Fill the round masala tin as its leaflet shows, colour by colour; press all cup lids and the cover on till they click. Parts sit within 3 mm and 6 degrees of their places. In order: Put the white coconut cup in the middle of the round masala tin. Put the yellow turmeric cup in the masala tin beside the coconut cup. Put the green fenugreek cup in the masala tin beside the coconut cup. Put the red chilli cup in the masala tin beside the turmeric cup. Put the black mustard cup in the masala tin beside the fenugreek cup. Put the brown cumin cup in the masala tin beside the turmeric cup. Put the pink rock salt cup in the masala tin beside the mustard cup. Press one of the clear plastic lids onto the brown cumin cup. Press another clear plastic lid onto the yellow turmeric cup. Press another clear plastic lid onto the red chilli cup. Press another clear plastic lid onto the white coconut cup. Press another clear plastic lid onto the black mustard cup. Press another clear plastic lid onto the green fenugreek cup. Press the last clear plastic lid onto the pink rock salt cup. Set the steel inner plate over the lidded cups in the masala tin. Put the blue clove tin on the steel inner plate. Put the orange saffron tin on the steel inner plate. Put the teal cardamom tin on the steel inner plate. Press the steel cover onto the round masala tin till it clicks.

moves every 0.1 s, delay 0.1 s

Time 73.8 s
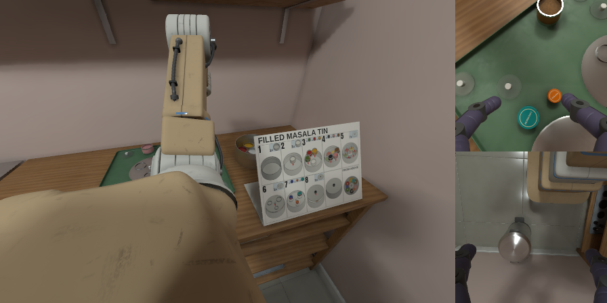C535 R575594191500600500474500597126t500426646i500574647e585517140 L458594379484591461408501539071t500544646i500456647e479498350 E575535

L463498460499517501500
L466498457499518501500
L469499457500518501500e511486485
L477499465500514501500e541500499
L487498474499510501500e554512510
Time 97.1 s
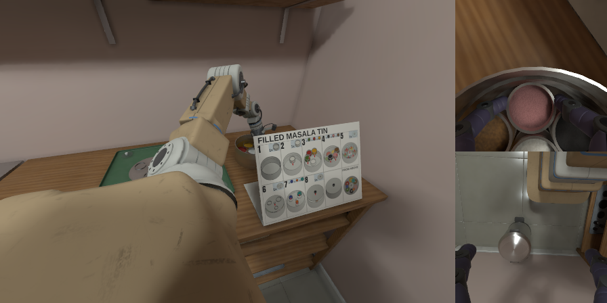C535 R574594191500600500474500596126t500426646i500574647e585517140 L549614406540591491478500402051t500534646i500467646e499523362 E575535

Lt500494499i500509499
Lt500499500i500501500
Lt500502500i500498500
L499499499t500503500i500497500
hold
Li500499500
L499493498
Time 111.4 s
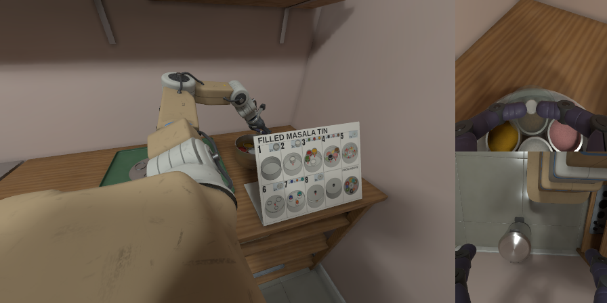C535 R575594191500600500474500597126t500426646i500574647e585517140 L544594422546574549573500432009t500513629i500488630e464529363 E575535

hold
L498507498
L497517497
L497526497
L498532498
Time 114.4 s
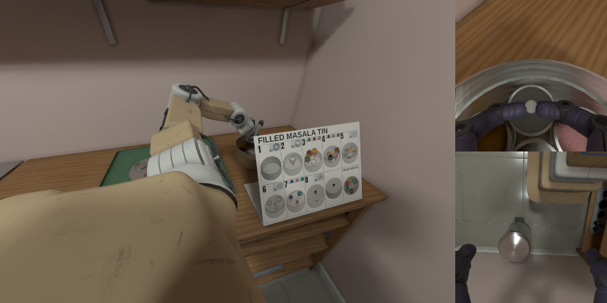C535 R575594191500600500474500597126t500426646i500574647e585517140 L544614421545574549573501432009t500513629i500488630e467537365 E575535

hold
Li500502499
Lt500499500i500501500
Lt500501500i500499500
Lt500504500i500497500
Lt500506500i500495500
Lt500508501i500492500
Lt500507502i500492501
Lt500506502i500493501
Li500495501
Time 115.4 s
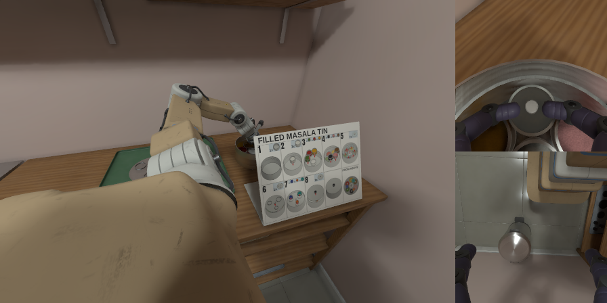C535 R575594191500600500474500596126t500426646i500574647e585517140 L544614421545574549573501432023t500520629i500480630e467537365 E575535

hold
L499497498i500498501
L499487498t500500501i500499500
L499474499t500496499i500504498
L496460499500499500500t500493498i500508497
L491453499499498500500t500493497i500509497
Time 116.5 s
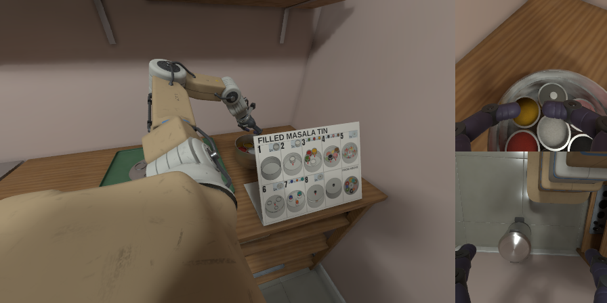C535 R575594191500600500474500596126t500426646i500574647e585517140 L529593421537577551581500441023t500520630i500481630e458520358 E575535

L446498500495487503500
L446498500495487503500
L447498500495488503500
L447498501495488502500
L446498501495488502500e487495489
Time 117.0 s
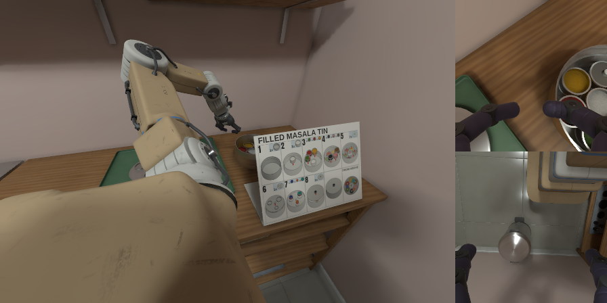C535 R575594191500600500474500596126t500426646i500574647e585517140 L500593422522583551592500461023t500520630i500480630e449512350 E575535

L446498500495488502500e488497490
L447498500495488502500
L448497501495488502500
L447497501495488501500
L446498500495487501500
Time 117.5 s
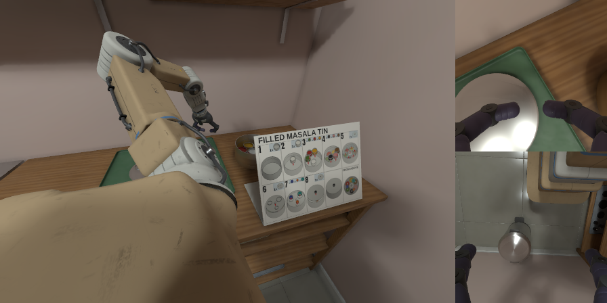C535 R575594191500600500474500596126t500426646i500574647e585517140 L472593423508588546598500482024t500520630i500480630e443509344 E575535

L445498500495487501500
L446498500495488501500
L448498500495488500500
L446498500495488500500
L447499501495488500500
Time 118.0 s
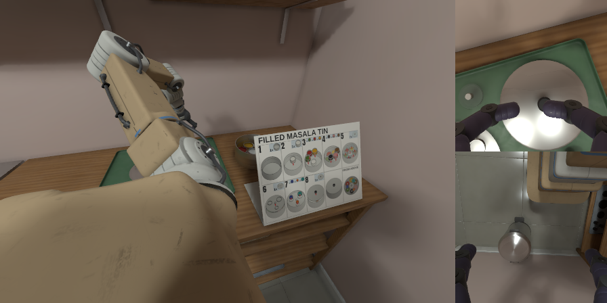C535 R575594191500600500474500596126t500426646i500574647e585517140 L443593424499593538600499505024t500520630i500480630e441510343 E575535

L448502501495488500500
L449506501495488500500
L457512500496490500500
L469518500498493500500
L481520499499496500500
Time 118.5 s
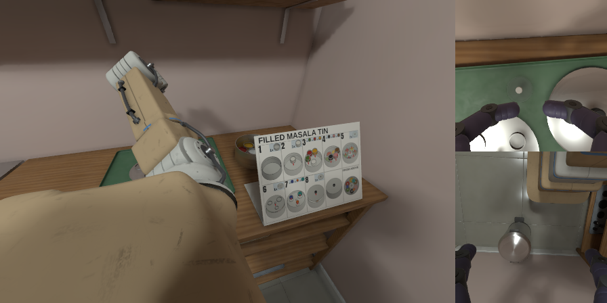C535 R575594191500600500474500596126t500426646i500574647e585517140 L417597424493596528597499526024t500520630i500480630e444520350 E575535

L492516499
L498509499500499501500
hold
hold
hold
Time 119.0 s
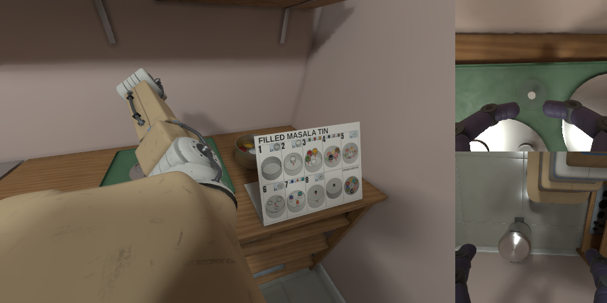C535 R575594191500600500474500596126t500426646i500574647e585517140 L412604424492596526596500530024t500520630i500480630e444527353 E575535

L499508499
L499519499
L500530499
L500534499
L500529499
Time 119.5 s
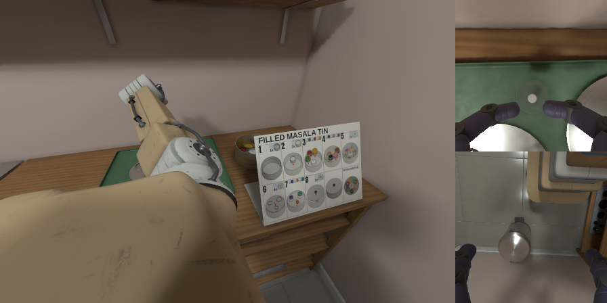C535 R575594191500600500474500596126t500426646i500574647e585517140 L411612424492596526596500530024t500520630i500480630e443532354 E575535

L500520499t500499500
L500512498t500497499i500503499
L499506498t500498500i500502501
L499502498t500498499i500502499
Lt500497498i500505498
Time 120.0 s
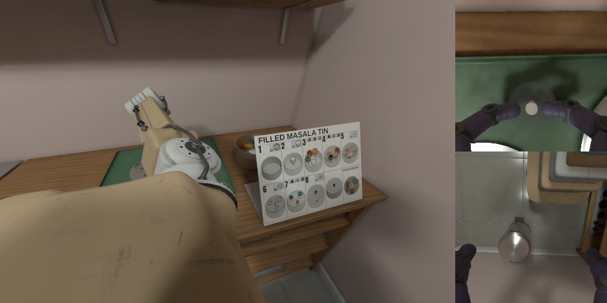C535 R575594191500600500474500596126t500426646i500574647e585517140 L412623425492596527596500530020t500518630i500482630e443539355 E575535

Lt500496498i500506497
Lt500497499i500505498
Lt500497500i500504499
Lt500499501i500500501
hold
Lt500499500i500501500
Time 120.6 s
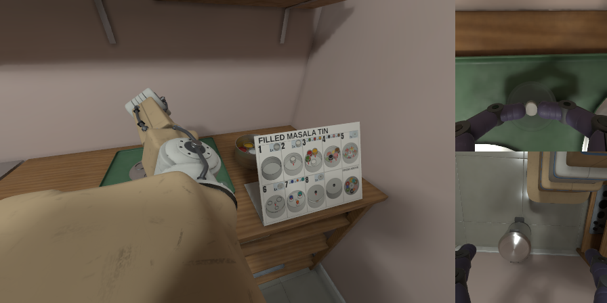C535 R575594191500600500474500596126t500426646i500574647e585517140 L412623425492596527596500530011t500514629i500486629e443539355 E575535

hold
Lt500498500
hold
Li500502500
L500492498
L500481498e501491499
L499467498i500503499e500484498
L499454498t500498499
L506449498t500497499i500504498
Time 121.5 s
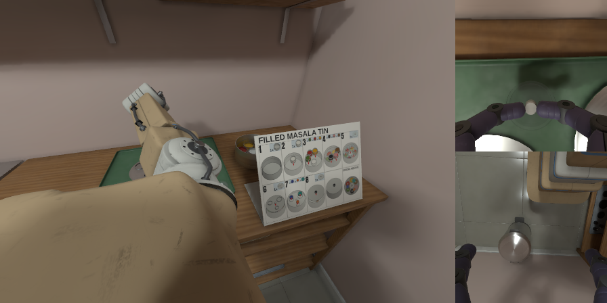C535 R575594191500600500474500596126t500426646i500574647e585517140 L411616424491596527595500530011t500514629i500486629e443534354 E575535

L515452498i500505498
L528461498t500497498
L541476499t500496498i500506497
L549488499i500507497
L551496499
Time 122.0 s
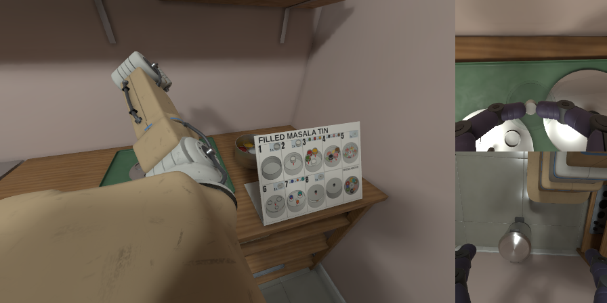C535 R575594191500600500474500596126t500426646i500574647e585517140 L423594425491596527596501530009t500513629i500487629e446517351 E575535

L551498498t500495498e507494502
L551499498t500496498i500506497
L551499499t500498499i500503499
L553499499
L552498498
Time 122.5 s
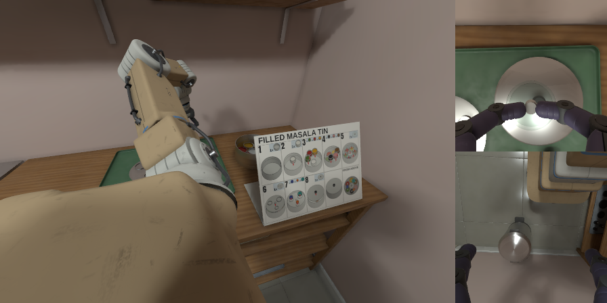C535 R575594191500600500474500597126t500426646i500574647e585517140 L451594424491596527595501530009t500513629i500487630e451513352 E575535

L551499498
L551499499
L551499499
L551498499
L550498499
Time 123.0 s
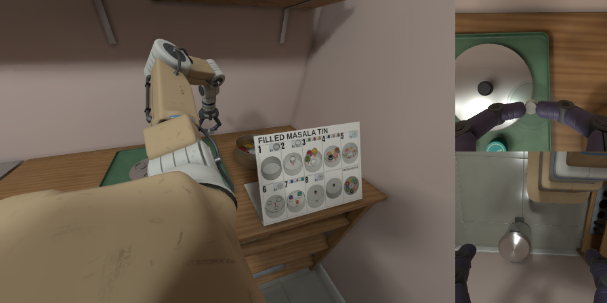C535 R575594191500600500474500596126t500426646i500574647e585517140 L479594424491596527595501530009t500513629i500487630e464513357 E575535

L551498499
L552498499
L552498499
L551498498i500504498
L548499498t500497499i500505497
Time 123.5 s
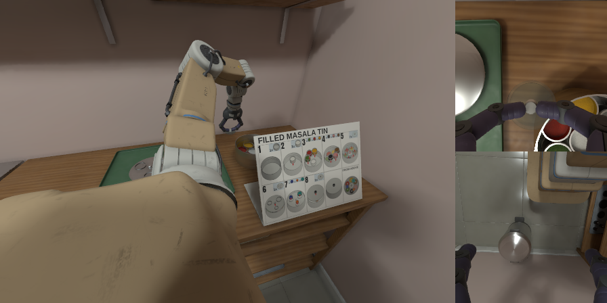C535 R575594191500600500474500596126t500426646i500574647e585517140 L506594424491596526595501530009t500513629i500487630e485513360 E575535

L543499498t500498499i500504498
L534499498t500497499i500505498
L524498498i500504498
L514498498t500498499i500503498
hold
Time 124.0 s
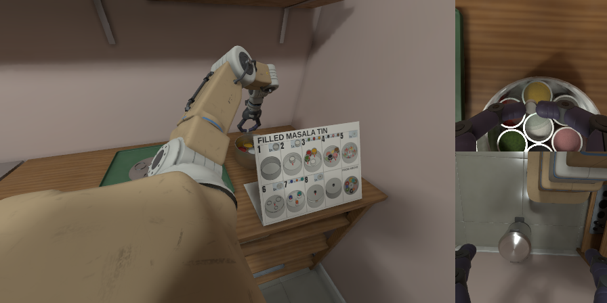C535 R574594191500600500474500596126t500426646i500574647e585517140 L527594424491596526595501530009t500513630i500487630e504516357 E575535

L500498499
hold
hold
L499506497
L500517496
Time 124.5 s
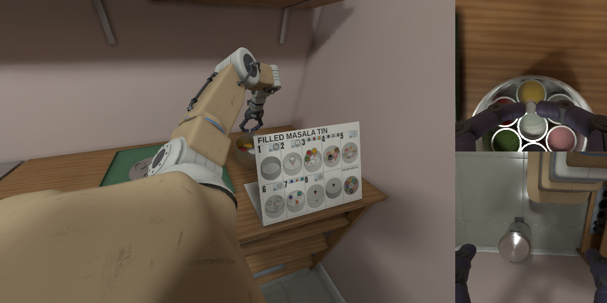C535 R574594191500600500474500596126t500426646i500574647e585517140 L529594424492596526595500530010t500513630i500487630e505516357 E575535

L499528496
L498534498
L499530499
L499524500t500497499i500505498
L499515499t500497498
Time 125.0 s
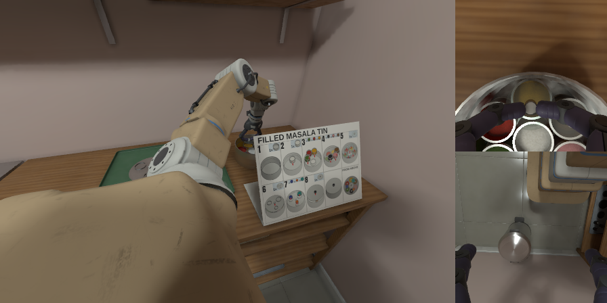C535 R574594191500600500474500596126t500426646i500574647e585517140 L529609424491596526595501530010t500513630i500487630e505523360 E575535

L498509499t500498499i500503499
L498507499
L498509500
L498512500i500504499
L498515500t500498501
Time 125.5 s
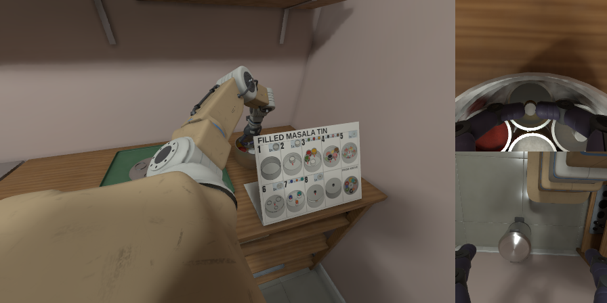C535 R574594191500600500474500596126t500426646i500574647e585517141 L529615425492596527595500530009t500513628i500486628e506527361 E575535

L498514500t500497501i500506500
L497513500t500497501i500507500
L497508499i500508500
L498502499t500496501
L498500498
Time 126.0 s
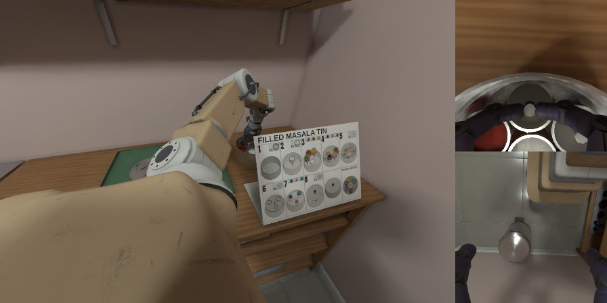C535 R575595192500600500474500597126t500426646i500574647e585517142 L529615425492596527595500530009t500512627i500486627e507528362 E575535

L498498498
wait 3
Lt500498499i500504498
Lt500500499i500501500
Lt500502500i500498500
Lt500504500i500496500
Lt500507501i500494501
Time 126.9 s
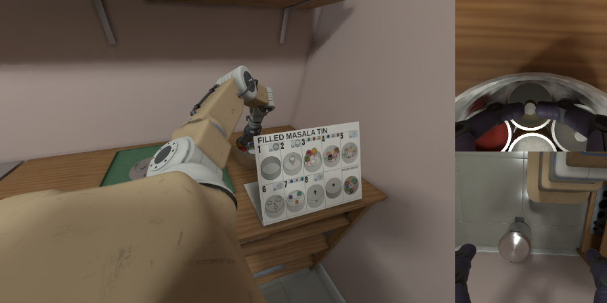C535 R574594191500600500474500596126t500426646i500574647e585517140 L529615424492596527595500530010t500513628i500486629e506526361 E575535

Lt500508502i500493501
Lt500508502i500493502
Lt500507502i500493502
L499493498t500506502i500494502
L499482498t500505503i500495503
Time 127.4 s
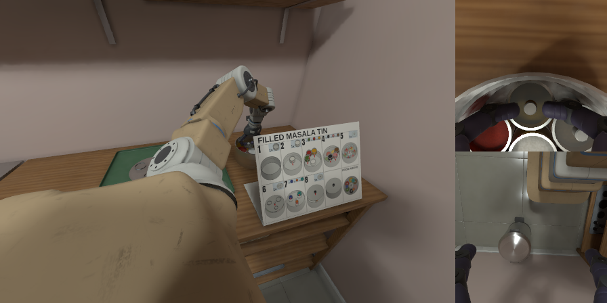C535 R574594191500600500474500596126t500426646i500574647e585517140 L529615424492596527595500530024t500520629i500480629e506526361 E575535

L498467498t500500501i500500501e499488497
L497455497t500497500i500503500
L489456492499496500500t500496499i500504499
L476465485498490500500
L463479477498486499500
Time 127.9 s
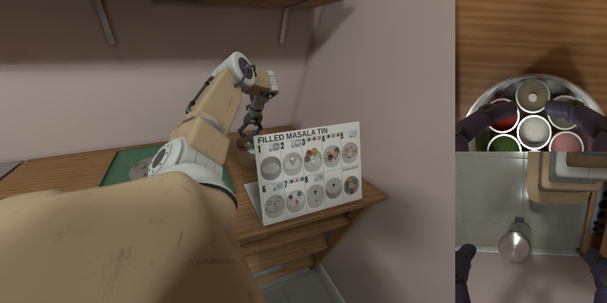C535 R574594191500600500474500596126t500426646i500574647e585517140 L527598423492596526595500532027t500522631i500478631e502517359 E575535

L457490472498484499500
L457496469497484499500e457491500
L459498468497484500500e462488494
L459499465497484500500e464484489
L459499464497485499500e466481485
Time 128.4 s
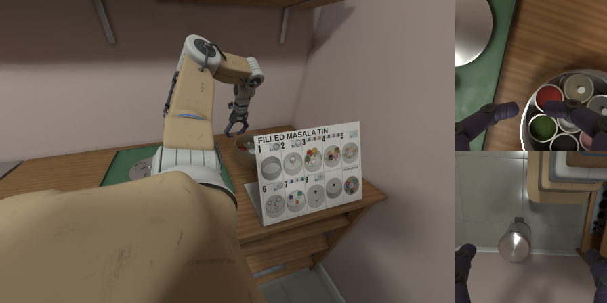C535 R575594191500600500474500596126t500426646i500574647e585517140 L507593409488597520583499556025t500521630i500479631e479510358 E575535

L459498463497485499500e464486484
L460498462497485499500e463491484
L463499462497486499500
L464499461497487499500
L466501461498488499500
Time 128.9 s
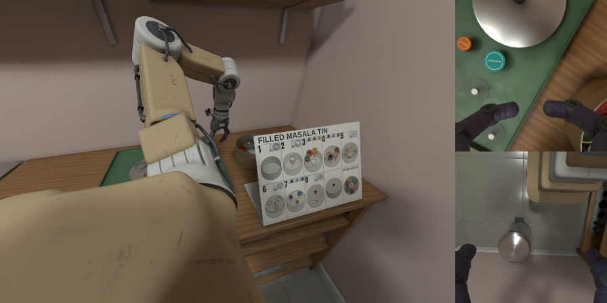C535 R575594191500600500474500597126t500426646i500574647e585517140 L487593390487598513565499576025t500521630i500479631e458503349 E575535

L466505460498488499500
L470510464498489499500e470505482
L477516472498491499500e477510489
L485519481499494499500e486510496
L492517489499497500500e494509502
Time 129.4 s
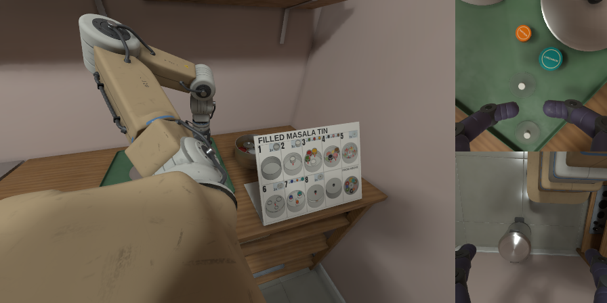C535 R575594191500600500474500597126t500426646i500574647e585517140 L471598372488599508549499587025t500521630i500479631e441504339 E575535

L496512495
L498505498
hold
hold
L501508499
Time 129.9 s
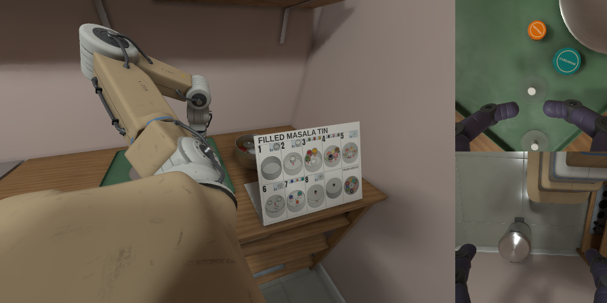C535 R575594191500600500474500596126t500426646i500574647e585517140 L469604369487599507547500588025t500521630i500479631e439507339 E575535

L501519499
L501528499
L500533498
L500529498
L499520498t500497500i500503500
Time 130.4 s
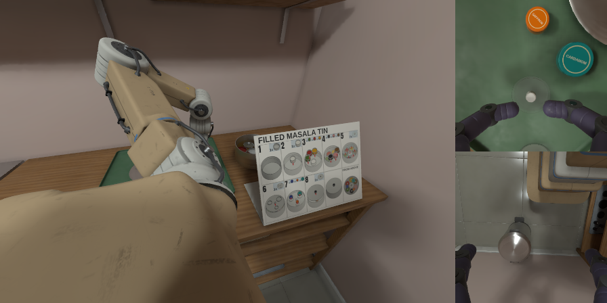C535 R575594191500600500474500596126t500426646i500574647e585517140 L470616369487599506547500588025t500521630i500479631e441513345 E575535

L499512499t500500499i500503499
L499506499t500498500i500503500
L500502499t500500499i500503499
Lt500498500i500501500
Li500503499
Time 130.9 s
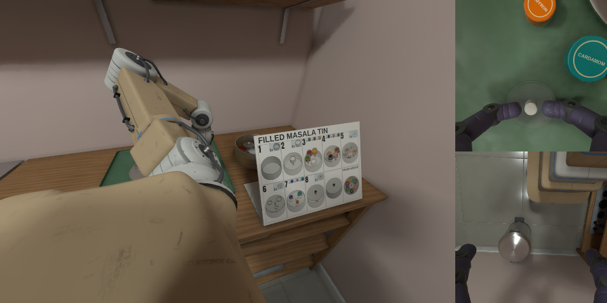C535 R575594191500600500474500596126t500426646i500574647e585517140 L470623369487599507547500588019t500519629i500483630e442517348 E575535

Lt500497499i500505498
Lt500496498i500508497
Lt500496498i500507497
Lt500496499i500505498
Lt500498500i500502500
Lt500499501i500500501
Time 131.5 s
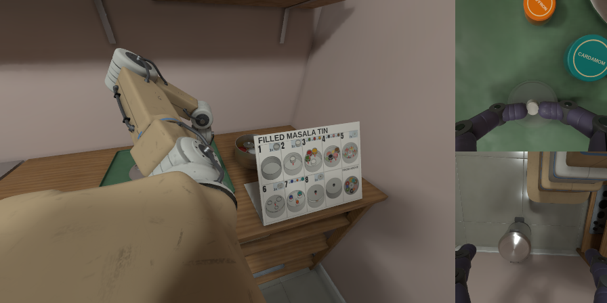C535 R575594191500600500474500596126t500426646i500574647e585517140 L470623369487599507547500588010t500515628i500489628e442517348 E575535

hold
L499496499t500498500i500502500
L499486499
L499473499i500503499
L499459498i500504499
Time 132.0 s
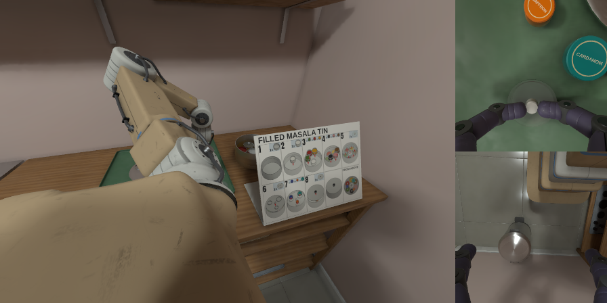C535 R575594191500600500474500597126t500426646i500574647e585517140 L470621369487599507547500588010t500515629i500488630e442515347 E575535

L501451500t500498499i500504498
L509450507500498500500t500497499i500505498
L518455516500497500500t500496498i500505497
L529470526499496500500i500506497
L536486532499494500500t500496498i500507497e540495525
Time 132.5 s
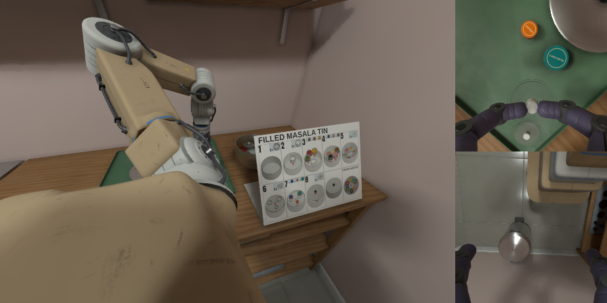C535 R575594191500600500474500597126t500426646i500574647e585517141 L474597373487599507545499589009t500514630i500489630e443504341 E575535

L541494536500493499500e549495526
L541498536500494499500t500495498i500508497e552499523
L541499535501494500500i500508496e552506522
L540499535501494500500e553510519
L540499537501494499500
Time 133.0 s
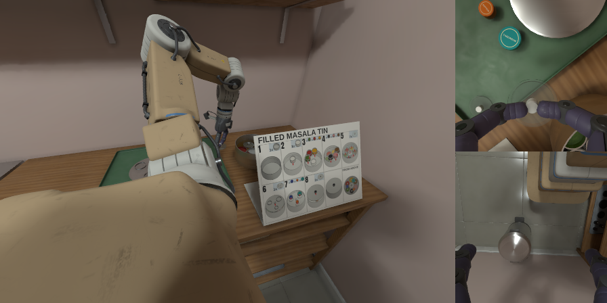C535 R575594191500600500474500596126t500426646i500574647e585517140 L494594391486599504535501594008t500514630i500489630e467503352 E575535

L539499536501494499500
L535499531501494499500
L530499526501495499500
L522498520502497499500
L515498515502498499500
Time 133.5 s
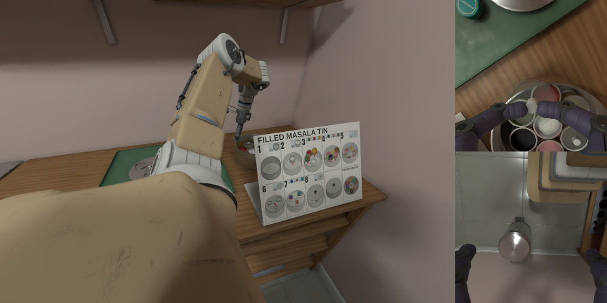C535 R574594191500600500474500596126t500426646i500574647e585517140 L514594408486599502524501597008t500514630i500489630e498511357 E575535

L507498507
L502498502t500496498i500506497
Lt500498499i500504498
hold
L499500498
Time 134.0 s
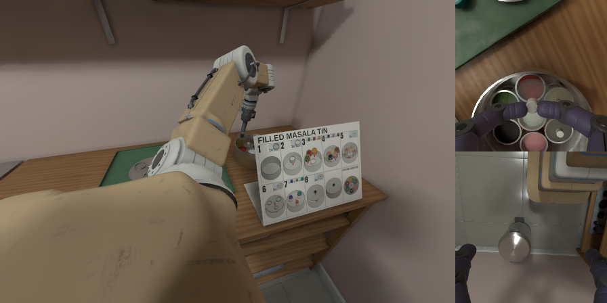C535 R574594191500600500474500596126t500426646i500574647e585517140 L518594413486599503522500598009t500514630i500489630e505515357 E575535

L501508497
L503517496
L503527496
L500533497
L498531499t500497499
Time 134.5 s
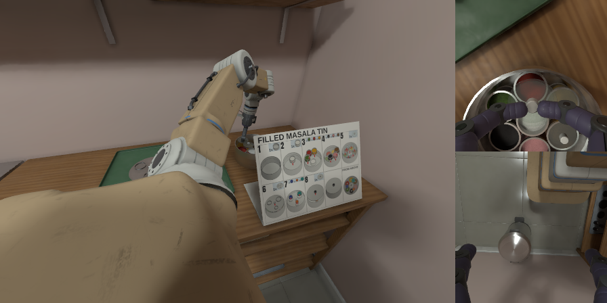C535 R574594191500600500474500596126t500426646i500574647e585517140 L520602412486599503522500598009t500515630i500489630e504518358 E575535

L498525499i500505497
L498515498t500496498i500506497
L498509498i500505497
L499508498t500498499i500504498
L499512499t500498500i500505497
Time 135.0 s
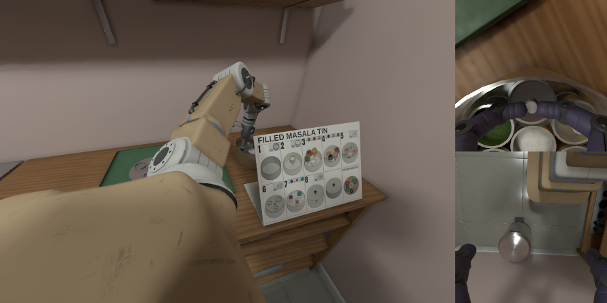C535 R574594191500600500474500596126t500426646i500574647e585517140 L519614412486599504522499598009t500514629i500488630e503524361 E575535

L498515499t500497500i500505498
L498518498i500507499
Lt500496502i500508499
L498516498
L498508500
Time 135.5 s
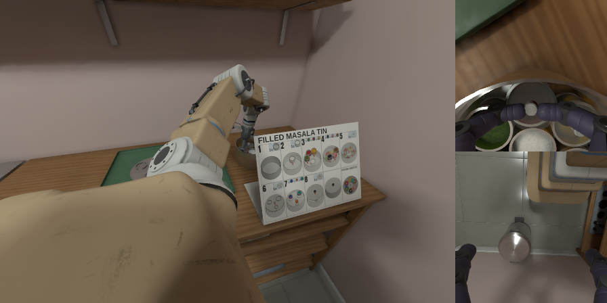C535 R575595192500600500474500597126t500426646i500574647e586517142 L520615414488599505522498598009t500514627i500488627e504526363 E575535

L499502499i500508500
L499500499
L499498499
hold
hold
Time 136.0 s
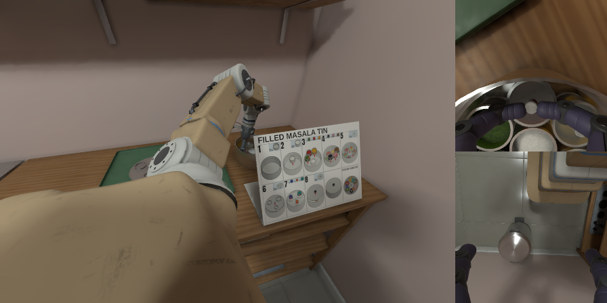C535 R575594191500600500474500597126t500426646i500574647e585517140 L519615413487599503522500598009t500513629i500488629e504525361 E575535

Lt500496498
hold
Lt500497499i500507498
Lt500499499i500502499
Lt500501500i500499500
Lt500503500i500497500
Lt500506501i500495501
Lt500508502i500493501
Lt500508502i500492502
Lt500507502i500492502
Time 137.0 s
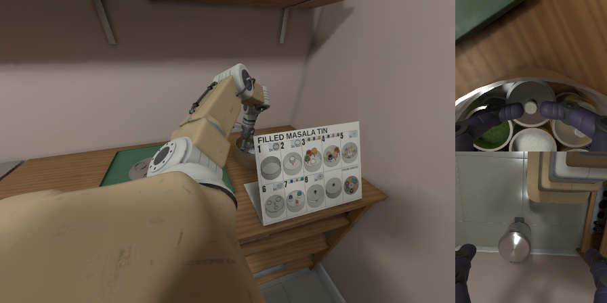C535 R574594191500600500474500596126t500426646i500574647e585517140 L519615413487599503522500598017t500518628i500484629e504525361 E575535

Lt500506503i500493503
Li500493503
L498497498t500504503
L498488498
L498475498t500500501
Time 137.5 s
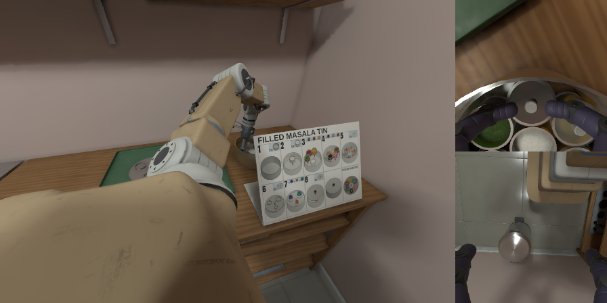C535 R574594191500600500474500596126t500426646i500574647e585517140 L519614412487599503522500598030t500524631i500477631e503524361 E575535

L497459499t500495498i500505498
L492452499500499501500t500492497i500509496
L477460502500496501500t500498499i500502499
L461474506500494502500t500498499i500503499
L450487508500492503500t500503501i500500501
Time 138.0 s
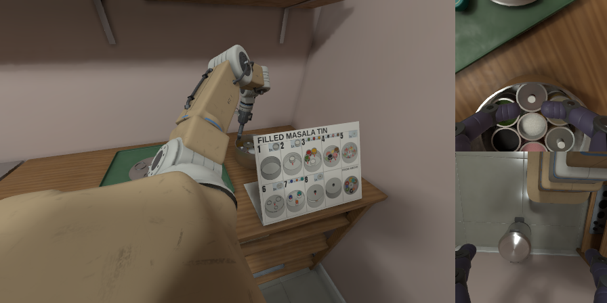C535 R574594191500600500474500596126t500426646i500574647e584517140 L512595414486599503519499598022t500519629i500481629e501515358 E575535

L447494506500492503500t500500499i500504499
L447497502500492503500t500501501i500499501
L447498500501491503500
L447498497501491503500t500501501e474505505
L446498494500491503500e473505503
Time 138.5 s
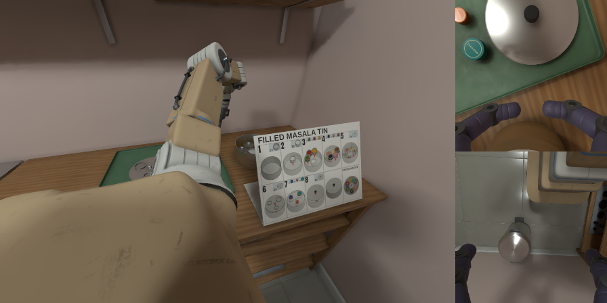C535 R575594191500600500474500596126t500426646i500574647e585517140 L485593416482598501503500600022t500520630i500481630e488513360 E575535

L447499491500491503500e472499499
L448499488500491504500e473496496
L448498484500490504500e473494494
L450498481500490503500e473493493
L451498477499490503500
